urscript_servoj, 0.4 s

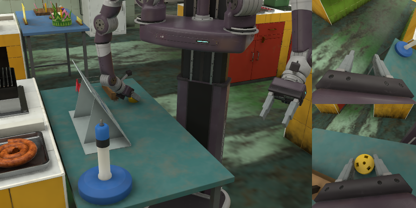R joints 95 88 54 45 -83 49 7, -122 -370 22, -73 23 -64, 28 96 2, 55. L joints 50 17 69 79 102 45 19, 420 380 309, 74 -20 -64, -26 -97 1, 56. Torso joints 878. Base. Camera 1381 435 766, -83 -37 -42, -41 91 1
servoj([1.6559, 1.5413, 0.9350, 0.7829, -1.4542, 0.8507, 0.1301]) # right
rq_move(107) # right
servoj([0.8790, 0.3017, 1.2105, 1.3857, 1.7822, 0.7930, 0.3261]) # left
rq_move(104) # left
set_torso([0.878])
set_base([0.000, 0.000, 0.0000])

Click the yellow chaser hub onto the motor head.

servoj([1.5755, 1.1479, 1.1311, 1.0442, -1.5161, 0.8484, 0.2134]) # right
rq_move(134) # right
set_base([0.000, 0.000, 0.0003])
